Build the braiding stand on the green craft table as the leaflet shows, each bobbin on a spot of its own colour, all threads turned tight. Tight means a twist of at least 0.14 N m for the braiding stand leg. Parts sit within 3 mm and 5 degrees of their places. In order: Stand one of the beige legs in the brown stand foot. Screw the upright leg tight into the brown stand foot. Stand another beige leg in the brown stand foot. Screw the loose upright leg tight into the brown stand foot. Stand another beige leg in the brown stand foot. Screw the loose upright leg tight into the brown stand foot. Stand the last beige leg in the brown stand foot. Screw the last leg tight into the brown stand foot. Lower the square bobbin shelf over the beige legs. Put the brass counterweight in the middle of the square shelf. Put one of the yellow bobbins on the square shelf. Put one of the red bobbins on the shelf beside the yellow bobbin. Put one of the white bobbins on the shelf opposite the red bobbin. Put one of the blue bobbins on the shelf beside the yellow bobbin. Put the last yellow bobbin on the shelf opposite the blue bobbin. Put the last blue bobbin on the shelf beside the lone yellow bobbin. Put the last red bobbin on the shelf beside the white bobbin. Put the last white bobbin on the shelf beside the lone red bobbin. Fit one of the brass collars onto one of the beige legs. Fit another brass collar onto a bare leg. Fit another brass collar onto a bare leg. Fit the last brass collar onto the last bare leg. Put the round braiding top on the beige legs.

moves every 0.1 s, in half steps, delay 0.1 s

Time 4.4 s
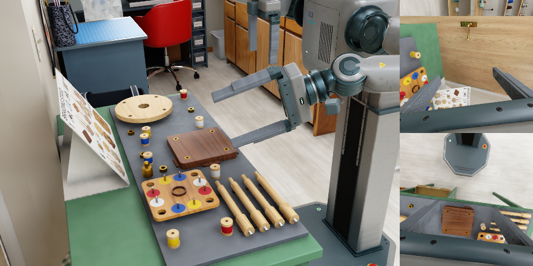C528 R543608568500600500531500405128e491555633 L507602450405532493471408474128e655576444

L490390581449544548500
L503406594448548544500
L514426606447550539500
L524448611445550533500e493526495
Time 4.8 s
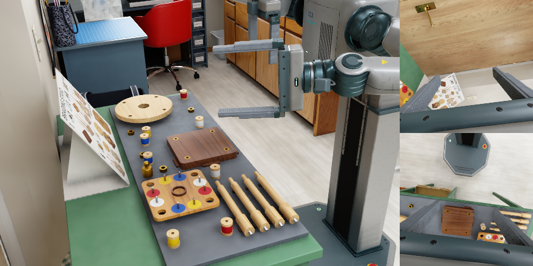C528 R543608568500600500531500405128e491555633 L504583462401503514498400508128e656581443

L530472616443552527500
L537496618439552523500
L544526621437554517500e484528492
L551552620435554511500e481532492
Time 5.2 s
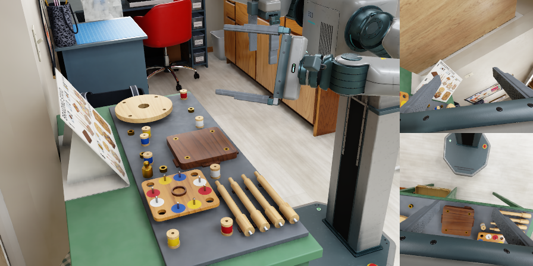C528 R543608568500600500531500405128e491555633 L509579480409497541519409536128e655584443

L558580622432558508500e477536493
L568606625428562503500e471540492
Re500500500 L579630623426566500500e464538490
L589648613423568497500e460538491
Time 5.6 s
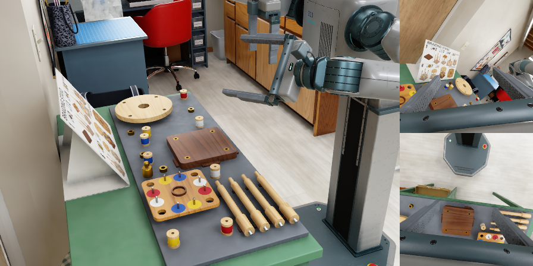C528 R543608568500600500531500405128e491555633 L518591499425513565538427557128e652588442

L598662601422572495500e454536487
L604672584418574493500e450532488
L599664552421568491500
L591652522424562491500
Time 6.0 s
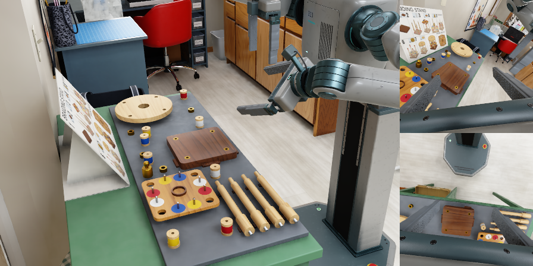C528 R543608568500600500531500405128e491555633 L532616514453544577560452564128e647593441

L584640497427558491500
L575626479429552490500e451516493
L566612461431548490500e452512494
L554596450434544491500e452508494
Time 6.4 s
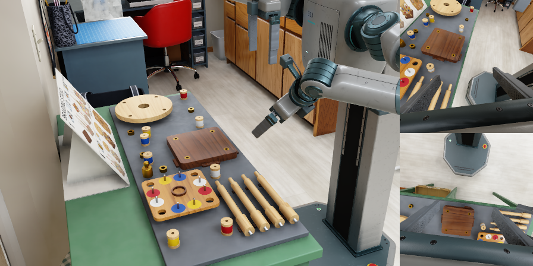C528 R543608568500600500531500405128e491555633 L545638514478573564578474557128e640597440

L546580439437538491500e452508497
L538564435440534491500e456506496
L531550432444530493500e462502497
L523538436449526494500
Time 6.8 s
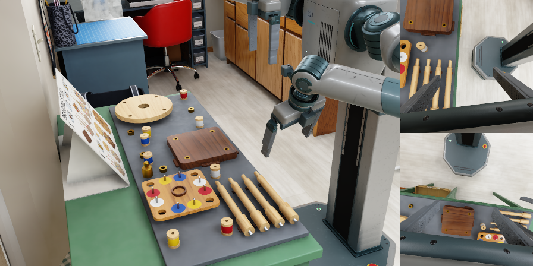C528 R543608568500600500531500405128e491555633 L552651504492592539588488546128e633598439

L517528438455522495500
L513520442458518495500
L509512447463514496500
L507506457469512496500
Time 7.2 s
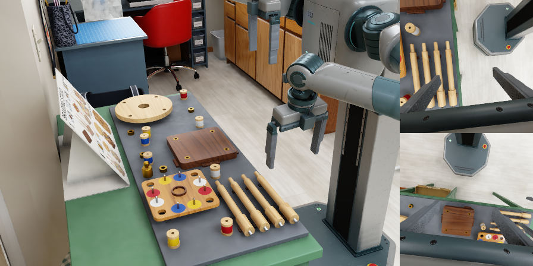C528 R543608568500600500531500405128e491555633 L555656494498599516593496537128e629598439

L506502465475510497500e482498499
L505502473480508498500e484496500
L502500480486506498500
L501498489
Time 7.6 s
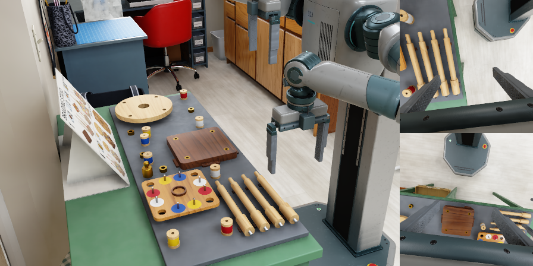C528 R543608568500600500531500405128e491554633 L555657488500600503595499532128e626598439

hold
L502498499497500500500
L501498502
hold
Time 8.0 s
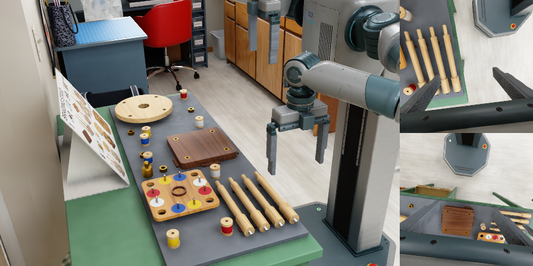C528 R543608568500600500531500405128e491555633 L555657487500600500595500531128e625598439

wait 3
L502496503
L504496505
hold
hold
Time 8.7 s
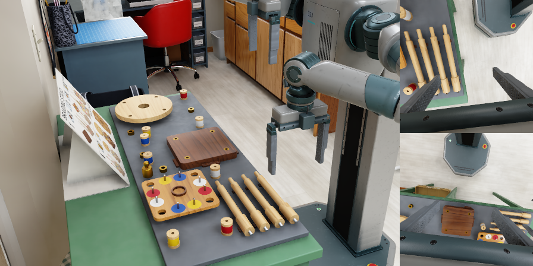C528 R543608568500600500531500405128e491555633 L555657487500600500595500531128e625598439

hold
R479500512500494500493 L478498497500500500487
R453502521498488501481 L451498490500500500464
R419506533498480501500e480510574 L416500480
R392508544498474501487e477514594 L389504473500500500472
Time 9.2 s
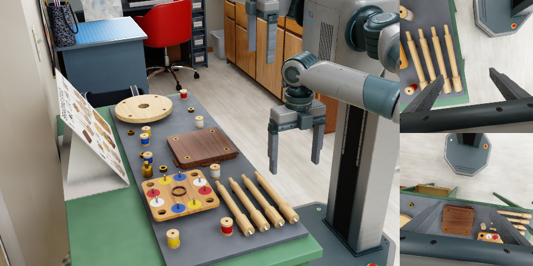C528 R542608568500600500532500405114e490556635 L554657486500600500595500531111e622598439

R374508551500468500500e480510607 L374516467
R367508554500466500488e484512609 L370532465498500501478
R365508555500466500500e486520602 L373548465
R365508555501466502487e490520594 L380558467498500501489
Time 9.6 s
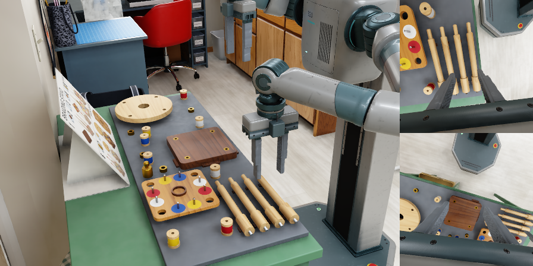C528 R525610575500600500546500411084e486558651 L537658482501600501595499532054e608602441

R364510556501464502500e493526585 L398556471
R362510555500464503487e498520578 L421546478
R362510555500464503500e499522570 L450530486
R364508556500464503488e499526560
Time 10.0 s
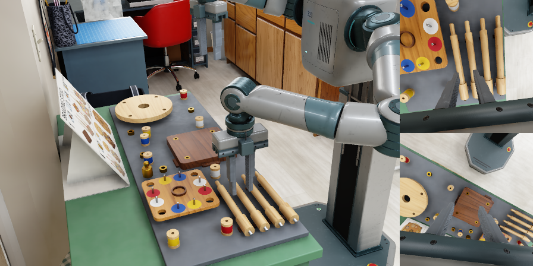C528 R503611583501600500562500421059e485561666 L519667477501600501595499532034e596606444

R365508555500466503500e498530552
R371508553501466502494
R391508545501470502500
R412506536501476502500
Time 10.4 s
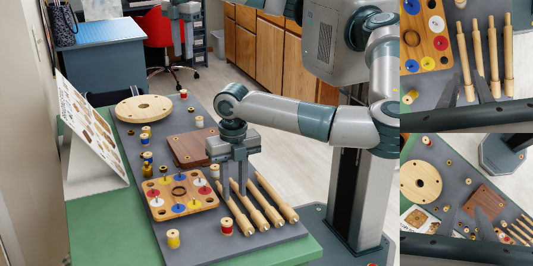C528 R479613592501600500577499436040e485565675 L514670475500600500595500532034e593607445

R445502523500484503500
hold
hold
hold
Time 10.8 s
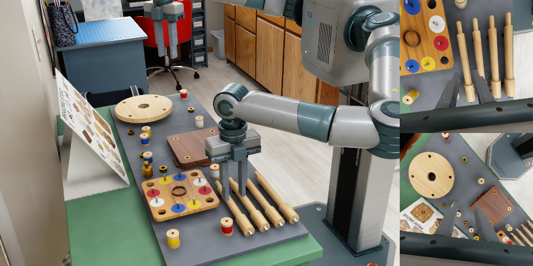C528 R468614597500600500584500445040e485567677 L514670475500600500595500532034e594607445

hold
hold
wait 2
R505498503
hold
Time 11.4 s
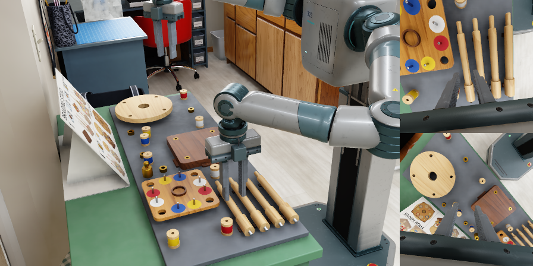C528 R467614597500600500584500445040e485567678 L514670475500600500595500532034e594607445

hold
hold
hold
Le494486499
Le493470498
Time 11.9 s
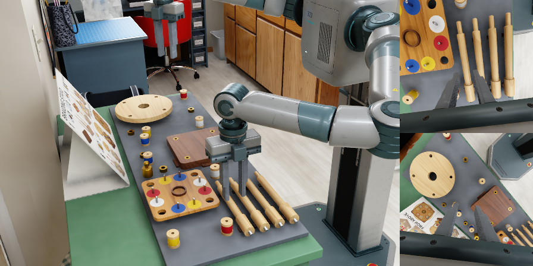C528 R468614597499600500584500445040e485567678 L514670475500600500595500532034e594607445

L500496503e492456496
Le492448496
Le490446497
Le489442499
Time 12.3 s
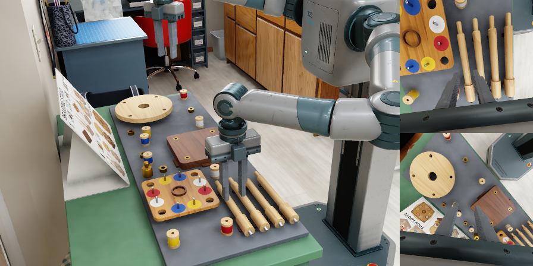C528 R468614597500600500584500445040e485567678 L514670475500600500595500532034e593602444

Le492442499
Le490442500
Re499500496 Le490440503
Le488442504
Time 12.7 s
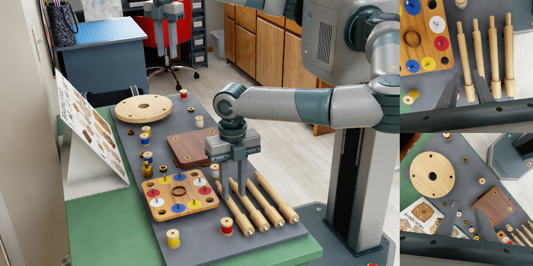C528 R468614597500600500584500445040e485567678 L514670475500600500595500532034e592592444

Le485442507
Le482440509
Le483438511
Le478438515
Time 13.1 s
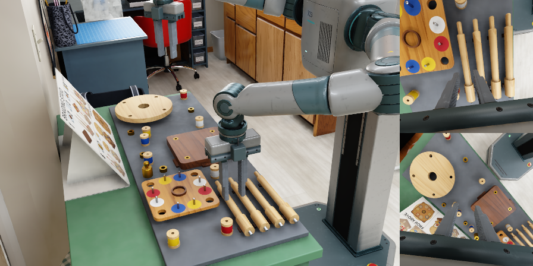C528 R468614597500600500584500445040e485567678 L514670476500600500595500531034e591583445

Le484448512
hold
hold
hold
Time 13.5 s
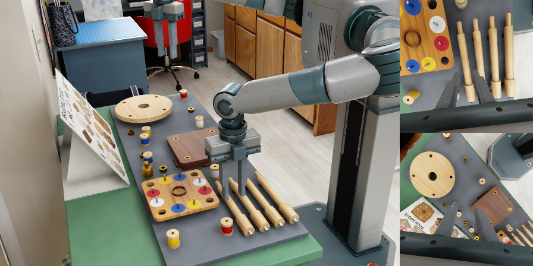C528 R468614597500600500584500445040e485567678 L514670475500600500595500532034e589575446

hold
hold
L503518500500500500497
L503538500498500501497
L503550500
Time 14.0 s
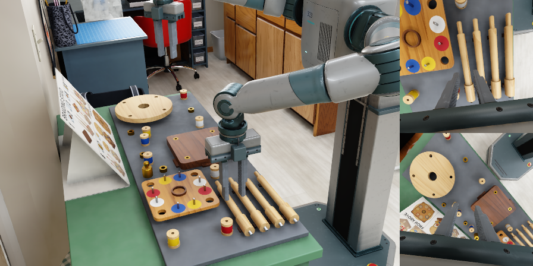C528 R468614597500600500584500445040e485567678 L514670475500600500595500532031e589574446

L501552502
L501548502
L502544503
L502530503500500500500
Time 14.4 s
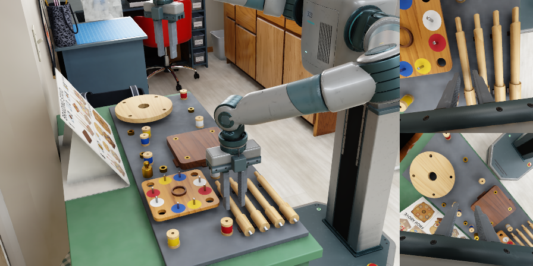C528 R468614597500600500584500445040e485567678 L514679475500600500595500532031e587578446

hold
hold
hold
L501498502500500500469
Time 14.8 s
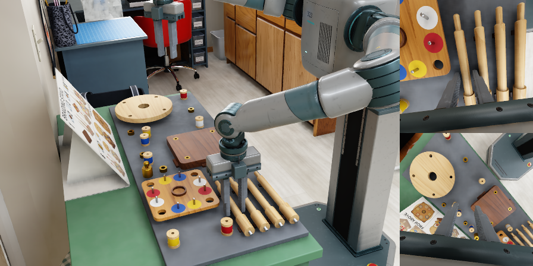C528 R468614597500600500584500445040e485567678 L514683475500600500595500532031e587580447

hold
hold
hold
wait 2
L501472502
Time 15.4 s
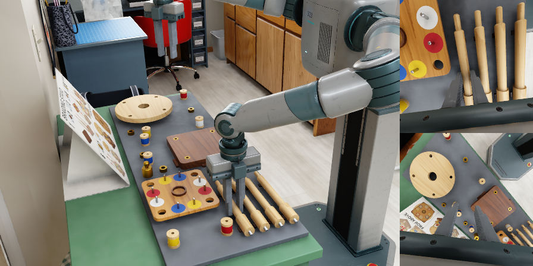C528 R468614597500600500584500445040e485567678 L514683475500600500595500532019e587580447

L499446506501500502500e506474501
L493414521514502504500e516468498
L488396540527504505500
L480384556539506507500
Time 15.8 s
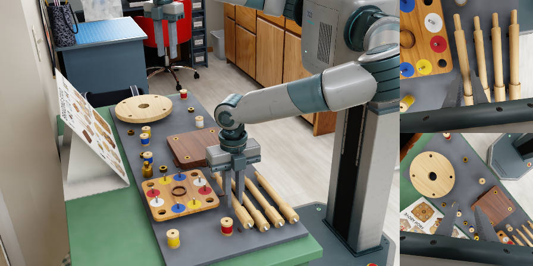C528 R468614597500600500584500445040e485567678 L513675476499600503595500531019e588577446

L475382565547506509500
L470386575551506510500
L465396581551506510500
L462412591551506510500e491510502
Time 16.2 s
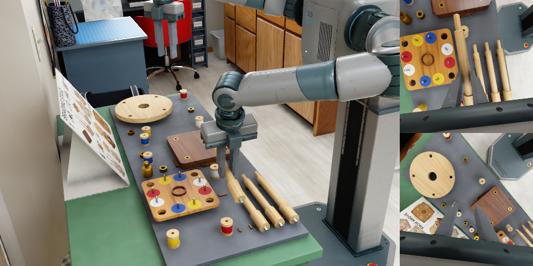C528 R468614597500600500584500445040e485567678 L509657487495596528596497528019e593575445

L458428599551508510500e477516506
L453448611551508510500e466526509
L447464620553508512500e451542513
L445476627551506510500e444552516
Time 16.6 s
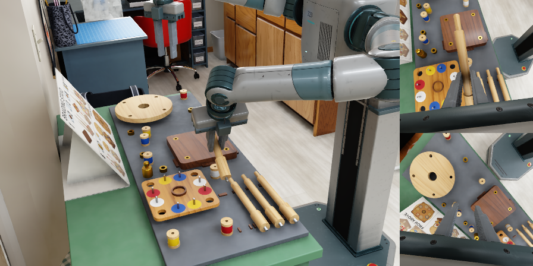C528 R468614597499600500584500445040e485567678 L502646502492584553597495523019e591577445

L443482629551506510500e439560520
L445484630551506510500e439566523
L445486630553506512500e435576528
L442484630553504512500e432584533
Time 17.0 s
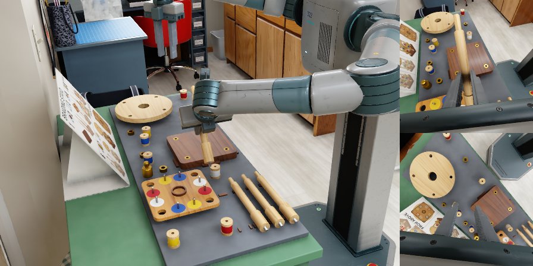C528 R468614597500600500584500445040e485567678 L493644522491566575598494517019e582585448

L443484629553504512500e431590539
L445484627551504510500e427596547
L444484626550506512500e426598555
L444484626551506510500e428604564
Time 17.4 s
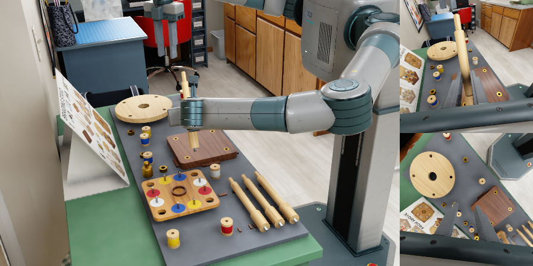C528 R468614597499600500584500445040e485567678 L484642542491542590599495512019e572597453

L445484625551506510500e429610574
L448486618551504510500e433612580
L453492608549504510500e437604585
L463508585537504509500e451592580
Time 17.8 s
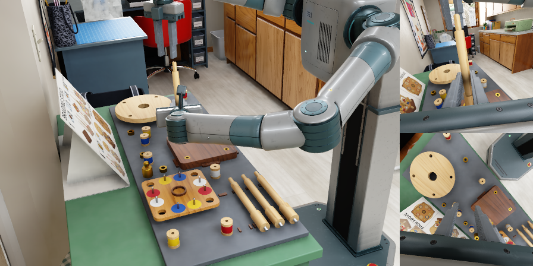C528 R468614597499600500584500445040e485567678 L476640561493515599600498508019e561614464

L474526561525502506500e462576568
L486542537515500503500e477560551
L495550519
L501538507
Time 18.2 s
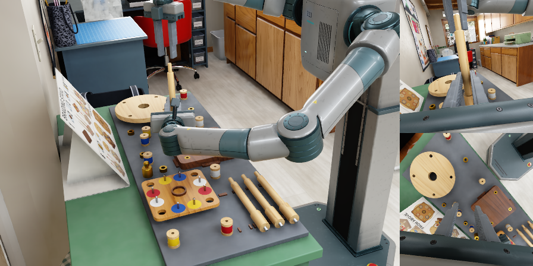C528 R468614597500600500584500445040e485567678 L471644571494501600600500506019e555626475

L502522503
hold
hold
hold
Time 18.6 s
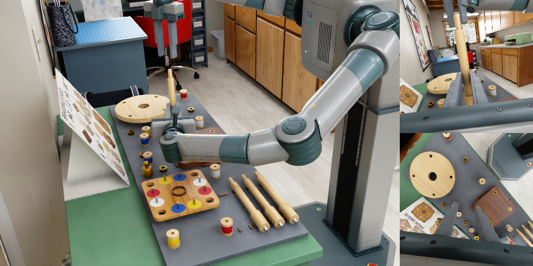C528 R468614597500600500584500445040e485567678 L471648571494500600600500506019e554630477

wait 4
L503498498
hold
hold
L503498500
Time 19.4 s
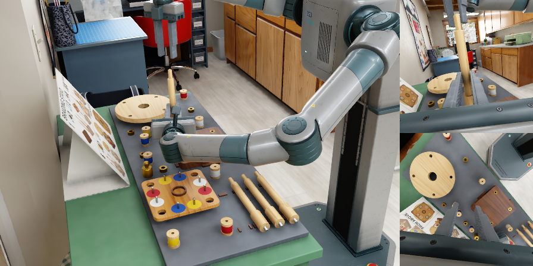C528 R468614597500600500584500445040e485567678 L471648571494500600600500506019e554630477

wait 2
L501500502
L502504503
L502508503498500501500
L502512503
L501512502
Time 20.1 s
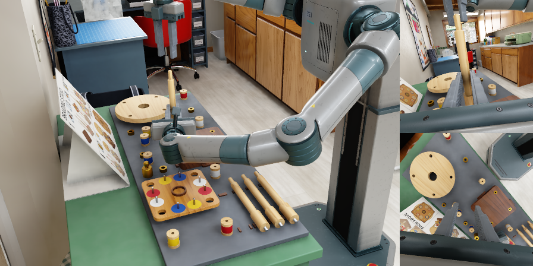C528 R468614597500600500584500445040e485567678 L471649571494500600600500506019e554630477

L501512502
L503510500
L503508500
L503506500
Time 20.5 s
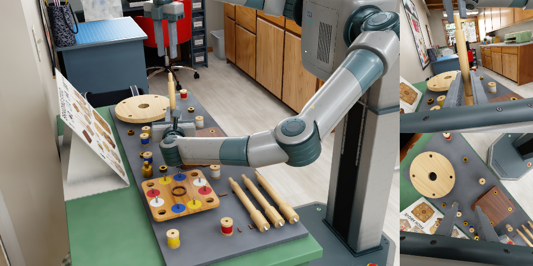C528 R468614597500600500584500445040e485567678 L471651571494500600600501506019e554631478

L503506500
hold
hold
L503498500
hold
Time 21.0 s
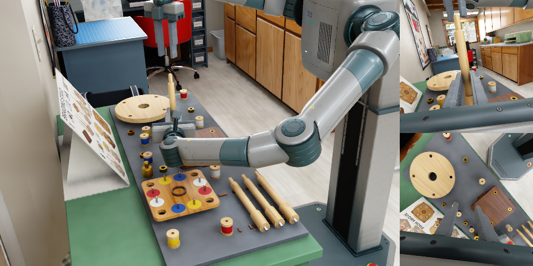C528 R468614597499600500584500445040e485567678 L471652571493500600600500507019e554632478

hold
hold
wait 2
R505498481500498500500
R509500457
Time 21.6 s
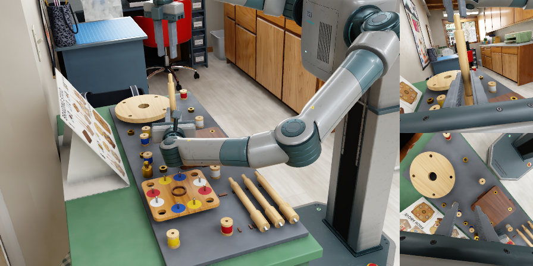C528 R468614597500600500584500445040e485567678 L471652571493500600600500507019e554632478

R513502423500494500500
R516504398500492500497
R520506383500492500500
R520510380500492500500
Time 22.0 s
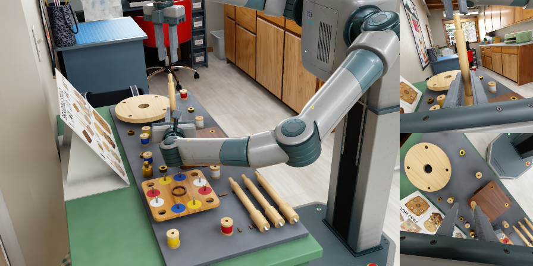C528 R469614588500600500585500448038e484567669 L471652571493500600600500507019e554632478

R519528401498490501500
R513548429498490501500
R509568463498490501500
R505578483498490501497
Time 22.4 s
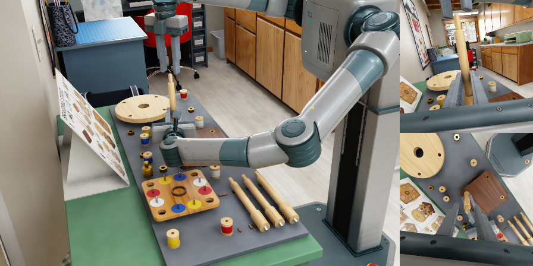C528 R471620570500600500588500452037e484568653 L471652571493500600600500507019e554632478

R503576495
R503566500500494500500e494538499
R503544500e497522500
hold
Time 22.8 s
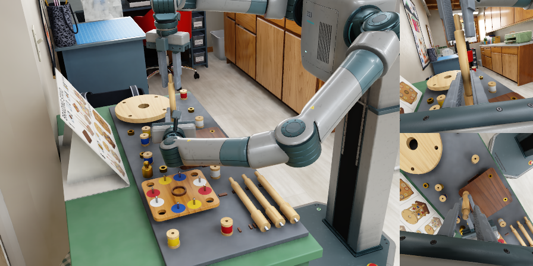C528 R471630569500600500590500456034e482575652 L471652571493500600600500507019e554632478

hold
hold
hold
hold
R501498502498500501466
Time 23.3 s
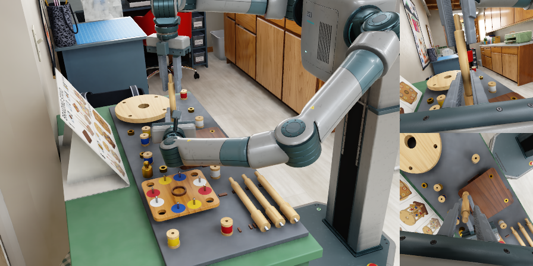C528 R472633568500600500590500457034e482576652 L471652571493500600600500507019e554632478

R500498503 L503498500500500500521
R504498502499502498500
R504498502500510500500
R504498502500550500500
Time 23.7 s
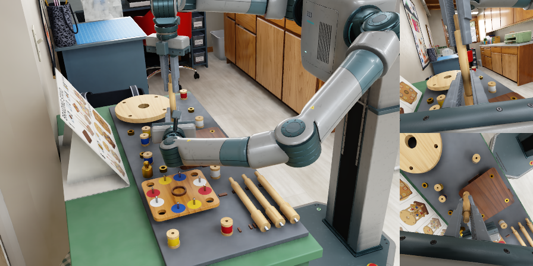C528 R471633569500600500590500456019e482576653 L471652571494500600600500506019e554632478

R504498502500594500500
R504498502500628500500
R504498502500644500500 L503496498
R504498502500650500500 L504496479
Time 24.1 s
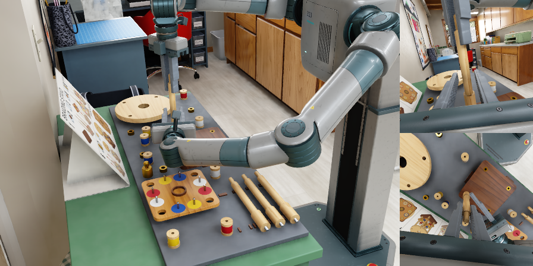C528 R471633569500600500567500426019e482576653 L471652571494500600600500506040e554632478

R504498502500652500500 L507494454
R504498502500654500500e503484500 L513492423497500500500
R504498502500654500500 L525492402492500499500
R502498503500654500500 L540498399479498496500
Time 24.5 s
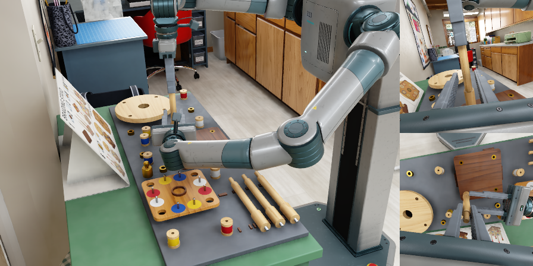C528 R471634569500600500491500400019e483574653 L471652565493500600600500507040e556631476

R502498503500654500500 L553504405467496493500
R502498503500654500500 L563510415458494492500e561420419
R502498503500654500500 L568512418454494490500e563410422
R502498503500654500500 L573514417451494490500
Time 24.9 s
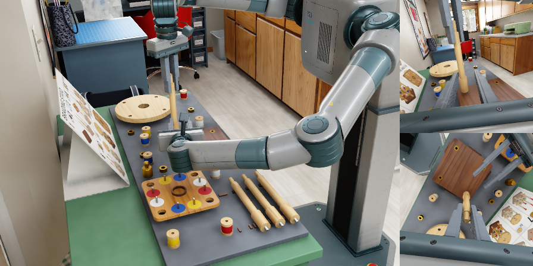C528 R471634569500600500420500440019e483571653 L478652550492515599600499509040e565622464

R502498503500654500500 L574514419451494490497
R502498503500654500500 L575514418451494490497
R502498503500654500500 L575514418451496490500
R504498502500654500500e505480496 L574512416451496490500
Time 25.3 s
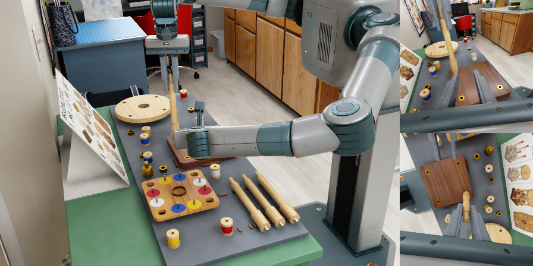C528 R471634569500600500402500519019e483569653 L489655537490540591599496513037e576608452

R504498502500654500500 L574512416451496490500
R504498502500654500500e503486495 L574510416450494491500e557422473
R504498502500654500500e505482496 L576510415450494491500e555426477
R504498502500654500500 L576510415451494490500e554432481
